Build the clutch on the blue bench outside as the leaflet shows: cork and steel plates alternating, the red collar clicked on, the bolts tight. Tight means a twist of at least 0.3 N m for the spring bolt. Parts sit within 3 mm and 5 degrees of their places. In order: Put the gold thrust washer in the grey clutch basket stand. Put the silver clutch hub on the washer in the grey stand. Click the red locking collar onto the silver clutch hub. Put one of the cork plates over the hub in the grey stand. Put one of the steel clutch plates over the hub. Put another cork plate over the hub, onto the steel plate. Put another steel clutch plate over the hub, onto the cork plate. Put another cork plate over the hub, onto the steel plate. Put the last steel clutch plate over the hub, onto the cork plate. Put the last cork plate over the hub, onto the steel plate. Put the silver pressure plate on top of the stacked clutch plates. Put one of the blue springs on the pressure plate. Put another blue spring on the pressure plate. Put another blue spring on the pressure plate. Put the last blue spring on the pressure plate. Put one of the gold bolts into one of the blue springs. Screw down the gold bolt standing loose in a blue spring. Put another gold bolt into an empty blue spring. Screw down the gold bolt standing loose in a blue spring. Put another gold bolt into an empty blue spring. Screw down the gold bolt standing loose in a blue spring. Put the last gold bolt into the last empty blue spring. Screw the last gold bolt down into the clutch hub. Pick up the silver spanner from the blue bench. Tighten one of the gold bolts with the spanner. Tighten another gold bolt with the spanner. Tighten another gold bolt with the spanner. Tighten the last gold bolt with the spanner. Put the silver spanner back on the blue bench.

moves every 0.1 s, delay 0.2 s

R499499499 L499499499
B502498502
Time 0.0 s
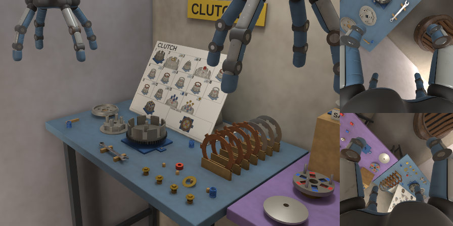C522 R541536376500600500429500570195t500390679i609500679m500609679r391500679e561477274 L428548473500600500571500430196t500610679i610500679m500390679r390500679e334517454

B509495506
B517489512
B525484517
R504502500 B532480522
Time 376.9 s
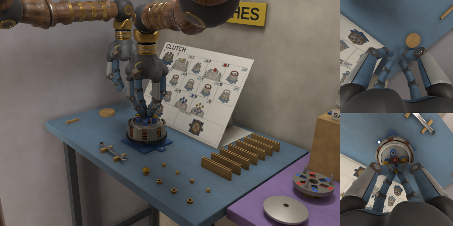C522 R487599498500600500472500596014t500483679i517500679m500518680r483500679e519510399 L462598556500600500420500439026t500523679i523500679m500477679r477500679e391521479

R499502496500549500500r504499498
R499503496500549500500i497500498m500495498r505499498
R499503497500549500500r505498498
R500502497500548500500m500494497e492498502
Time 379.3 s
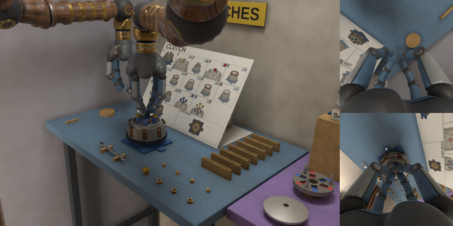C522 R486598498500600500594500465012t500484679i514501678m500515679r484500679e514516396 L462598556500600500420500439026t500523679i523500679m500477679r477500679e391521479

R501499498500451501500i501499501
R500499498500451500500i502500501
R500498498500451500500
R500498498500452501500
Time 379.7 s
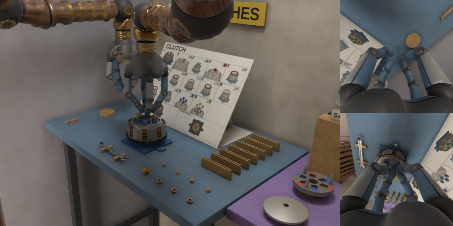C522 R486598498500600500592500538013t500484679i515500678m500516679r484500679e516514397 L462598556500600500420500439026t500523679i523500679m500477679r477500679e391522479

R500498498500452501500e500489506
R500499498500451500500
R501499498500451500500
R500498497500451500500
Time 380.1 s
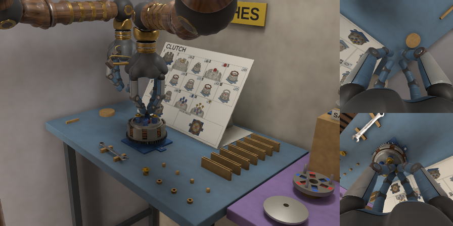C522 R486598498500600500543500590013t500484679i516500679m500516679r484500679e518512398 L462598556500600500420500439026t500523679i523500679m500477679r477500679e391522479

R500498498500452500500
R500499498500452500500
R500499498500451500500e497490506
R500499497500451500500
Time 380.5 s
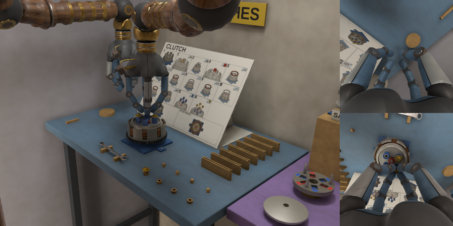C522 R486598498500600500462500592013t500484679i516500679m500516679r484500679e519511399 L462598556500600500420500439026t500523679i523500679m500477679r477500679e391522479

R501498498500451500500
R501498498500451501500
R500498498500452501500
R500499497500452500500
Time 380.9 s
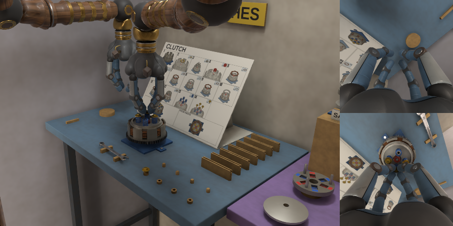C522 R486598498500600500413500550013t500484679i516500679m500516679r484500679e520509400 L462598556500600500420500439026t500523679i523500679m500477679r477500679e391522479

R500499498500451500500e494490505
R500499498500451500500
R500498498500451500500
R500499497500451500500
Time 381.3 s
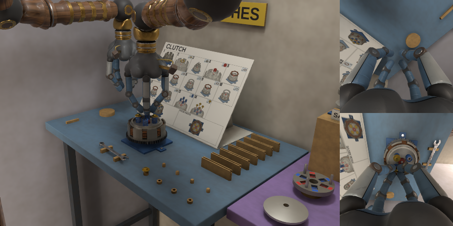C522 R486598498500600499402500479013t500484679i516500679m500516679r484500679e521506401 L462598556500600500420500439026t500523679i523500679m500477679r477500679e391522479

R500498498501452500500
R500498498501452501500e497493504
R500499498500451500500
R500498498500451500500
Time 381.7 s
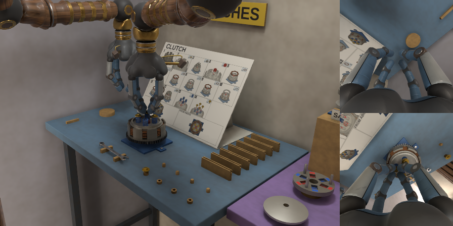C522 R486598498500600500442500418013t500484679i516500679m500516679r484500679e522505401 L462598556500600500420500439026t500523679i523500679m500477679r477500679e391522479

R499499497500452500500e497491505
R500502497500466500500
R502506498
R500506497500512501500
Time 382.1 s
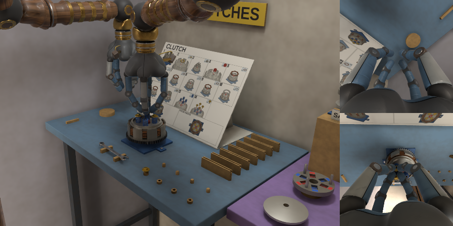C522 R486599498501600500504500400013t500484679i516500679m500516679r484500679e523502403 L462598556500600500420500439026t500523679i523500679m500477679r477500679e391522479

R500504496500534500500
R500504496500545500500i501499501
R500504497500548500500
R500504496500549500500
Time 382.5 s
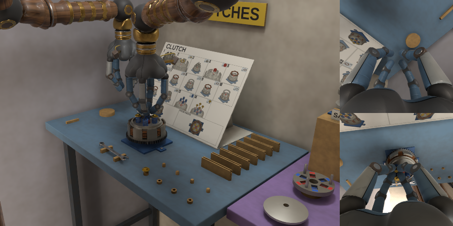C522 R486599498500600500466500406013t500484679i515500678m500516679r484500679e522504402 L462598555500600500420500439026t500523679i523500679m500477679r477500679e391522479

R499503496500549500500i502500501
R499503496500549500500
R499503496500549500500i501501501
R500503496499549500500m499499500
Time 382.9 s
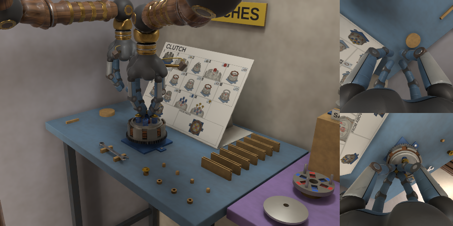C522 R486600498500600500412500452014t500483679i517499679m500517679r483500679e521506401 L462598556500600500420500439026t500523679i523500679m500477679r477500679e391522479

R500503496499549500500i499501500
R499503496500549500500
R499503496500549500500t500502500i498501499e491500501
R500503496500549500500r502499500e492499502
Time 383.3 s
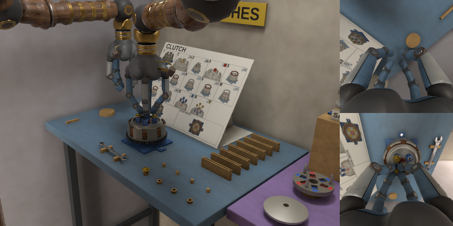C522 R486600498500600500402500522015t500483679i518500680m500517679r483500679e520508400 L462598556500600500420500439026t500523679i523500679m500477679r477500679e391522479

R500502496499549500500t500503499i498501499m500498500
R499503496499548500500i497500499
R499503496500548500500r503499499
R499503496500549500500t500503498
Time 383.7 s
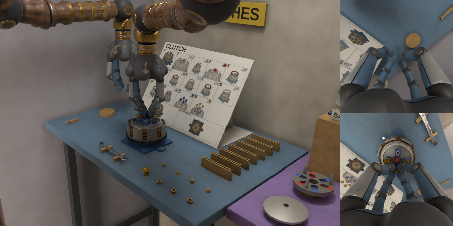C522 R486600498500600500441500581015t500483680i518500680m500517680r482500680e519509400 L462598555500600500420500439026t500523679i523500679m500477679r477500679e391522479

R499503496500549500500m499497498r504499498
R499503496500549500500i497500498
R499503496500549500500e492500501
R499503496499549500500m500496498r504499498e491498502
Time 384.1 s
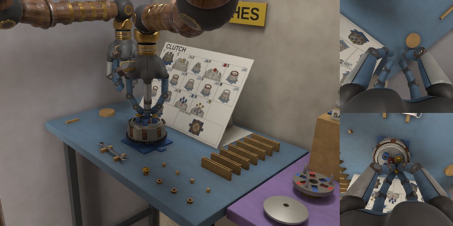C522 R486600498500600500510500600015t500483679i517500680m500517680r482500680e518512399 L462598555500600500420500439026t500523679i523500679m500477679r477500679e391522479

R500502496499549500500r505499498e490500501
R500502496500549500500i496500499e491502500
R499503496500548500500m499495498r505498498e491501500
R499503496500548500500i496500498
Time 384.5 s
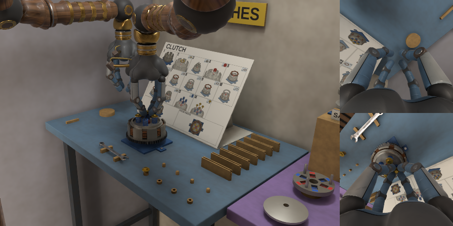C522 R486600498500600500573500568015t500483679i518500679m500518679r483501679e517513398 L462598556500600500420500439026t500523679i523500679m500477679r477500679e391522479

R499503496500549500500i495499497r505498497
R499503496500549500500m499494497
R499503496500550500500t500503498
R499503496500551499500
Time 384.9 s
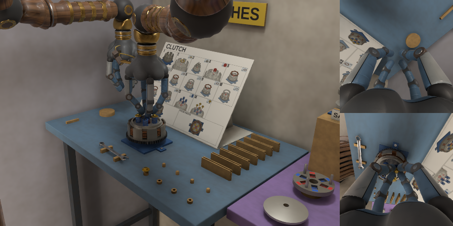C522 R486600498500600500600500503014t500483679i518500679m500518679r483500679e515515397 L462598555500600500420500439026t500523679i523500679m500477679r477500679e391522479

R499503496500551499500e491497502
R499502496500550500500t500503499i494500497m499494497e492498503
R500499497500536500500
R499495497500516500500
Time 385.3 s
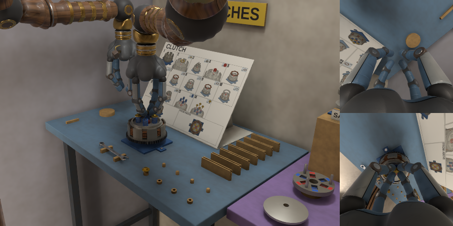C522 R486600498500600501575500434014t500483679i518500679m501517679r484500679e513516397 L462598556500600500420500439026t500523679i523500679m500477679r477500679e391521479

R499494497i493500497
R500496497r502500499
Rt500499501i497501499m500500501r498501502
Rt500498501m500503502r497501502
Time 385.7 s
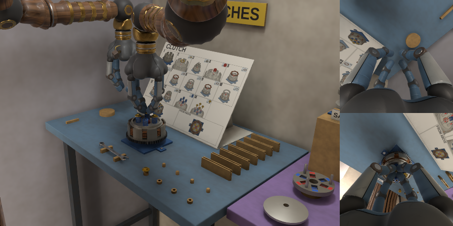C522 R486598498500600500565500424007t500486678i514499678m500512677r487499677e513517396 L462598556500600500420500439026t500523679i523500679m500477679r477500679e391522479

Ri498501500
R500499498500486500500i499501499m500503501
R500499498500466500500i499501499
R500499498500455500500i500500499
R500499498500452501500i501500500
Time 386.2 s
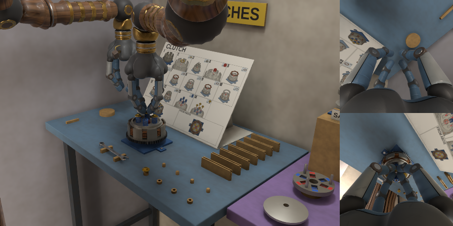C522 R486598498500600500576500435012t500484679i514501678m500515679r484500679e514516397 L462598556500600500420500439026t500523679i523500679m500477679r477500679e391522479

R500499497500452501500e501490506
R501498497500452500500i502499501
R501498498500452500500i502499501
R500499498500452501500
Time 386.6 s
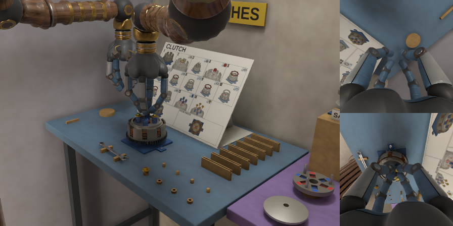C522 R486598498500600500600500502012t500484679i514501678m500516679r484500679e516514397 L462598556500600500420500439026t500523679i523500679m500477679r477500679e391521479

R500499498500453501500i501500501
R500498498500453500500
R500498498500452500500e499489507
R501499498500452500500
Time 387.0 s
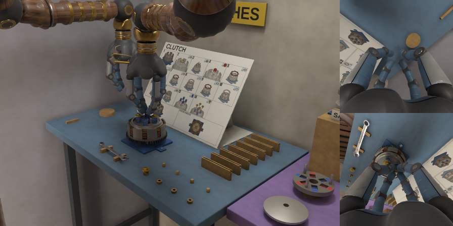C522 R486598498500600500567500574013t500484679i516500679m500516679r484500679e517513398 L462598556500600500420500439026t500523679i523500679m500477679r477500679e391521479

R501499498500452500500
R499498497500452501500
R500498497500452500500
R500499498500453500500
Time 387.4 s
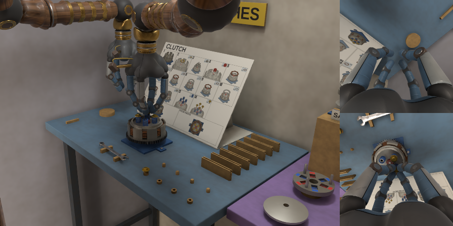C522 R486598498500600500509500600013t500484679i516500679m500516679r484500679e519511399 L462598556500600500420500439026t500523679i523500679m500477679r477500679e391522479

R500499498500453500500e495489506
R500499498500452500500
R501498498500452500500
R500499497500452500500
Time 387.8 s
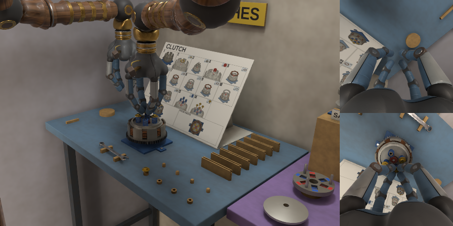C522 R486598498500600500441500580013t500484679i516500679m500516679r484500679e520508400 L462598556500600500420500439026t500523679i523500679m500477679r477500679e391521479

R500498498500452500500
R500498498500452501500
R500499498500453501500e496491505
R501499498500453500500
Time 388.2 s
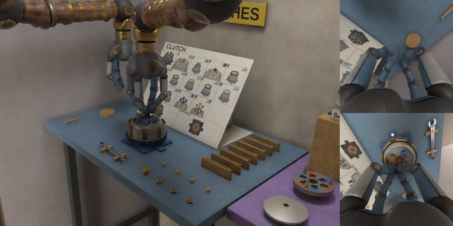C522 R486598498500600500402500520013t500484679i516500679m500516679r484500679e520507401 L462598556500600500420500439026t500523679i523500679m500477679r477500679e391522479

R500498498500452500500
R499499497500452500500
R500498498501452500500
R500498498501452500500e497492505
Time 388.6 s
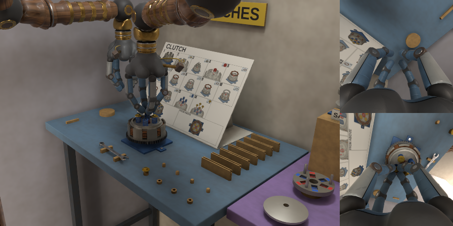C522 R486598498500600499418500443013t500484679i516500679m500516679r484500679e521505401 L462598556500600500420500439026t500523679i523500679m500477679r477500679e391522479

R500498498500452500500
R501498498500452501500
R500499497500453501500e497489505
R500501497500464500500e496485507
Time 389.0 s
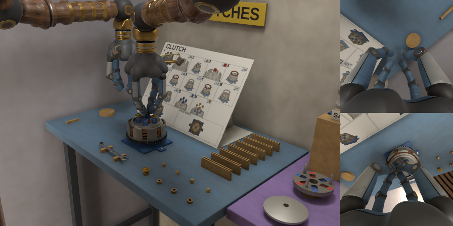C522 R486598498501600500469500405013t500484679i516500679m500516679r484500679e522503402 L462598556500600500420500439026t500523679i523500679m500477679r477500679e391522479

R501504498500482500500
R500506497500507500500e488506499
R499504497500531500500e485517493
R500504496500545500500e484520493
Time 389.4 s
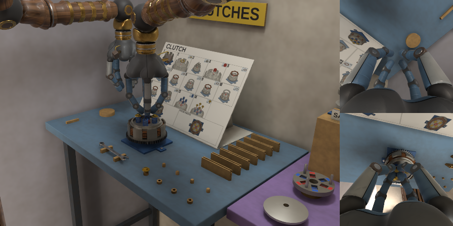C522 R486599498501600500510500400012t500484678i516500679m500516679r484500679e522501403 L462598555500600500420500439026t500523679i523500679m500477679r477500679e391522479

R500504496500549500500
R500503496500550500500
R500503496500550500500
R500503496500550500500m500499500
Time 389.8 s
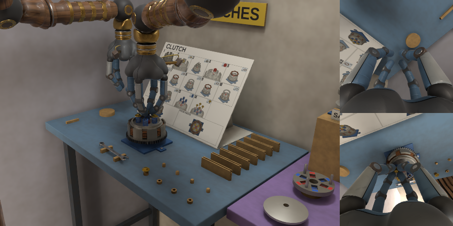C522 R486600498500600500448500415014t500483679i517499679m500517679r483500679e520507401 L462598555500600500420500439026t500523679i523500679m500477679r477500679e391521479

R499503496499550500500
R499503496499550500500
R500503496500550499500i499501499r501499499e491501501
R500503496500550499500e492500501
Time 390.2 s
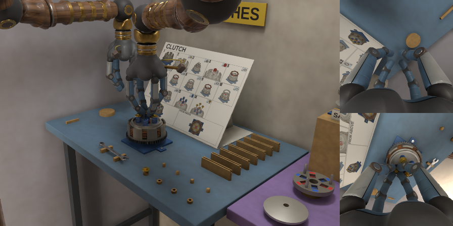C522 R486600498499600500404499472014t500483679i517499679m500516679r483500679e519509400 L462598555500600500420500439026t500523679i523500679m500477679r477500679e391521479

R500503496499550500500i499502499e490500501
R500503496499550500500t500502499e489500501
R499503496500550500500m500499499
R499503496500550500500r502499499
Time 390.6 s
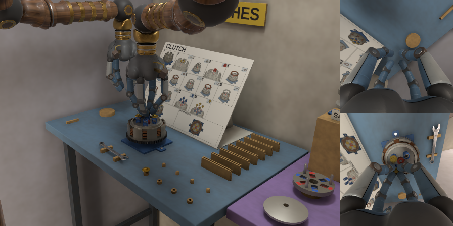C522 R486600498500600500410500544014t500483679i517500678m500517679r483500679e518510400 L462598555500600500420500439026t500523679i523500679m500477679r477500679e391522479

R500503496500550500500i498501500
R499503496500550500500
R499503496500550500500t500502499
R499503496499550500500m500498500r503499500
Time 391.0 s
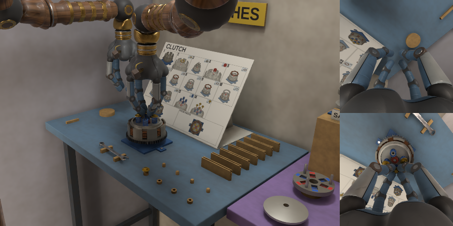C522 R486600498500600500464500593014t500483679i517500679m500517679r483500679e517512399 L462598555500600500420500439026t500523679i523500679m500477679r477500679e391522479

R500503496499550500500
R500503496500550500500m500497499e494499502
R499503496500550500500e494500501
R499503496500550500500r504498498e490501500
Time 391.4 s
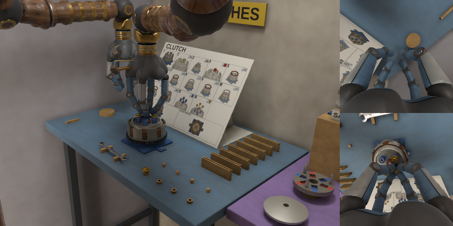C522 R486600498500600500545500589014t500484679i516501679m500517679r483500680e516514398 L462598556500600500420500439026t500523679i523500679m500477679r477500679e391522479

R499503496500550500500e490502500
R499503496500550500500
R499503496500550500500t500502500i498500500
R500503496500550500500i498499499m500496498
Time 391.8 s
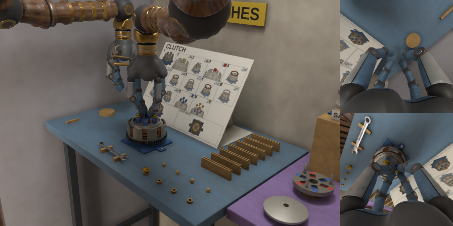C522 R486600498500600501590500544014t500484679i517501679m500517679r483500679e514515397 L462598555500600500420500439026t500523679i523500679m500477679r477500679e391522479

R500503496499550500500r504498498
R499504496499550500500t500502499
R499503496500550499500
R499503496500550499500i497500499m499496498e493498501
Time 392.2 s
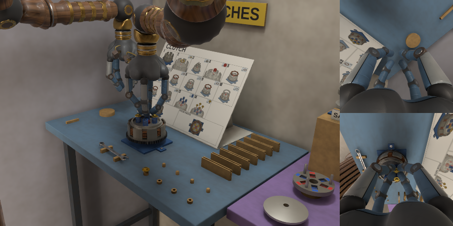C522 R486600498500600500596501472013t500484679i517500679m501517679r484500679e511517396 L462598555500600500420500439026t500523679i523500679m500477679r477500679e391522479

R499502496500542500500
R500497497500523500500i496500498m498495498r503499498
R500494497
hold
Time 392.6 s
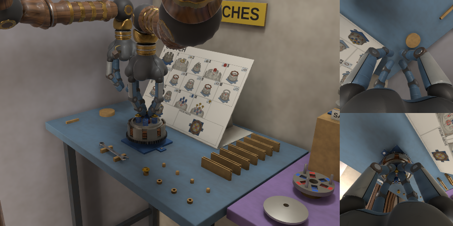C522 R486600498500600501561500421013t500484679i517500680m501517679r484499679e511518396 L462598556500600500420500439026t500523679i523500679m500477679r477500679e391522479

Rt500499500i500501500m500501500r498501501
Ri502500501m501503501
hold
R500499497500493500500t500499500
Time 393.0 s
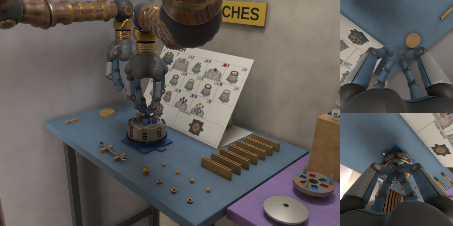C522 R486598498500600500559500419010t500485679i515500678m499514678r485500678e511518396 L462598556500600500420500439026t500523679i523500679m500477679r477500679e391522479

R500499498500474500500m500501501r499500501
R500498498500458500500
R500498498500452500500
R500499497500452500500
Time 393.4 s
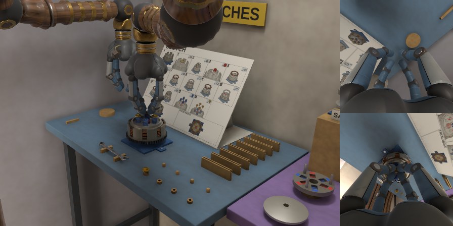C522 R486598498500600500583500445013t500484679i516500679m500516679r484500679e512518396 L462598556500600500420500439026t500523679i523500679m500477679r477500679e391522479

R501499498500452501500
R501498498500451501500e502489506
R500498498500451500500
R500498498500452500500
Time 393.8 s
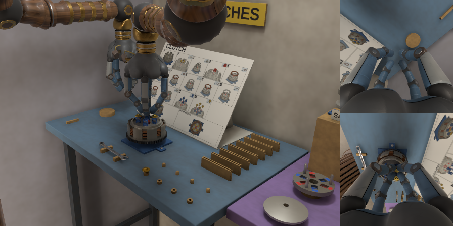C522 R486599498500600500599500515013t500484679i516500679m500516679r484500679e514516397 L462598556500600500420500439026t500523679i523500679m500477679r477500679e391521479

R500499498500452501500
R500499498500452501500
R500499498500452500500
R500499498500451500500e500489507
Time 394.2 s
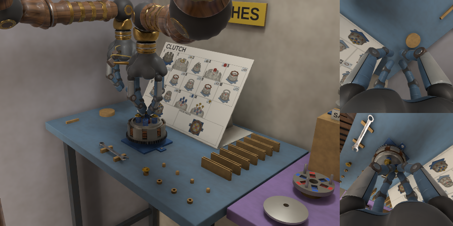C522 R486598498500600500563500577013t500484679i516500679m500516679r484500679e516515397 L462598556500600500420500439026t500523679i523500679m500477679r477500679e391521479

R500498498500451500500
R501498498500452500500
R500498497500452501500
R500500497500458501500
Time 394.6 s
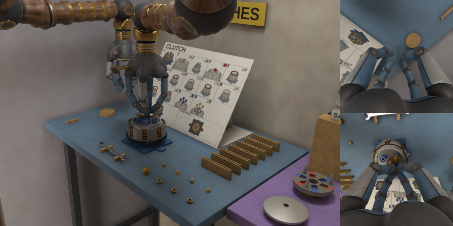C522 R486599498500600500494500600013t500484679i516500679m500516679r484500679e518513398 L462598556500600500420500439026t500523679i523500679m500477679r477500679e391522479

R500504498500476500500
R500507498500499500500
R499505497500524500500
R500504496500542500500r499501500
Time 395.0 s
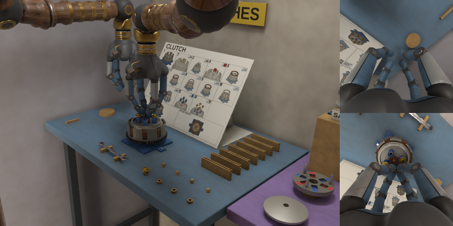C522 R486600498499600500459500591013t500484679i516500679m500516679r484499679e518512399 L462598555500600500420500439026t500523679i523500679m500477679r477500679e391522479

R500504496499549500500r499501500 L500499499
R500504496499551500500
R499504496500551500500i500501500
R499503496500551499500r500499501
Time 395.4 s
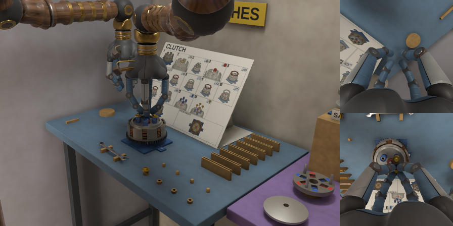C522 R486600498499600500525500597014t500483679i516499679m501517679r484501678e516514398 L462598556500600500420500439026t500523679i523500679m500477679r477500679e391522479

R499503496500550500500m498499499
R500503496500550500500
R500503496500551500500t500501501m498498499
R499503496500551500500r502498500
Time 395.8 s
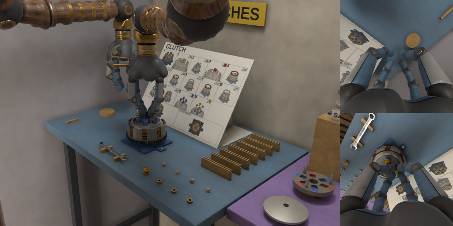C522 R486600498500600501584500554015t500483679i517500679m501518679r483501679e514516397 L462598556500600500420500439026t500523679i523500679m500477679r477500679e391522479

R499503496500550500500i499501500m498498499r502498499
R500503496499550500500m498497499
R500503496499551500500t500501499
R499503496500551499500m498496499r502499499
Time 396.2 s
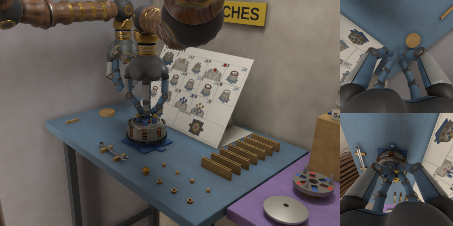C522 R486600498499600500598501482015t500483680i517500679m501518679r483500680e511518396 L462598556500600500420500439026t500523679i523500679m500477679r477500679e391522479

R499503496500549499500e492497502
R499499496500534500500t500501499i498501499m498496498r503499499
R500495496500514500500
R500494497i497501499m498496498
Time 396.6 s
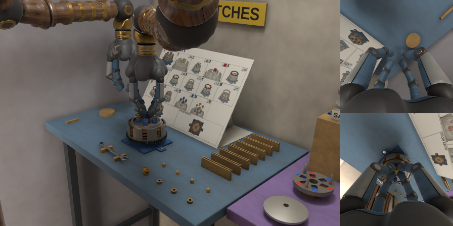C522 R486600498500600501567500426014t500483679i518500680m500517679r483500679e509519395 L462598556500600500420500439026t500523679i523500679m500477679r477500679e391522479

Rt500501499m499498499r500500499
Ri499500500m501501501r499501500
Rt500499500i501499500m501502501
R500499498500499500500r499501501
